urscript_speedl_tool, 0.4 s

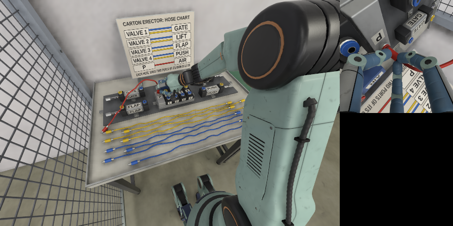R -55 455 513, -74 60 31, -50 -79 36, 11, tips 0 -18 147, 7 6 145, -11 9 147. Base. Head -17 53. Camera 553, 0 80 60, 100 0 0

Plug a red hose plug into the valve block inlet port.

speedl(in_tool([-0.006, -0.033, 0.014, 0.00, 0.00, 0.00]), a=5)
rq_move(254)
set_thumb([0.000, 0.000, 0.000])
set_index([0.006, 0.004, 0.005])
set_middle([0.000, 0.000, 0.000])
set_base([0.000, 0.000, 0.000])
set_head([0.00, 0.00])
